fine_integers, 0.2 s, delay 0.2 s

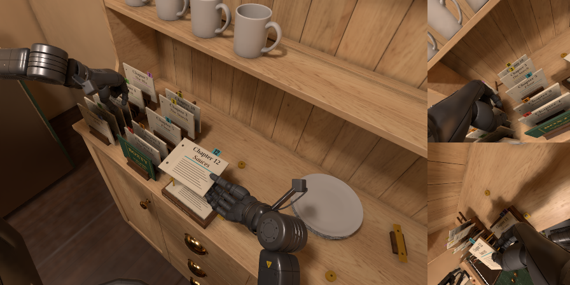R 477 -41 163, -13 99 6, 30 10 -95, 0, tips 16 38 124, 22 54 126, 4 53 126, -12 51 121, -28 50 109. L 416 303 208, 9 1 -100, -97 -20 -9, 5, tips 15 -32 124, 16 -62 126, 6 -44 74, -10 -40 66, -21 -39 59. Base. Camera 219 -300 726, 45 47 -76, 75 -66 3
47712,-4077,16316,-14731,-3329,-1538,25,1565,3841,12442,2157,5448,12582,419,5285,12586,-1229,5065,12148,-2767,4969,10883,41558,30311,20778,-23820,19383,-954,533,1507,-3227,12424,1576,-6166,12553,609,-4355,7416,-1015,-4012,6563,-2117,-3881,5944,0,0,0

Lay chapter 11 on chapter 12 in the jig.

47754,-4345,15413,-14965,-1774,29,15,1576,5279,11927,2063,4532,12242,439,4980,12474,-1245,4879,12157,-2764,5033,10891,39822,39224,17300,-23838,19368,-933,522,1508,-3197,12432,1526,-6215,12556,607,-4343,7398,-1019,-4007,6506,-2078,-3888,5949,2,8,2
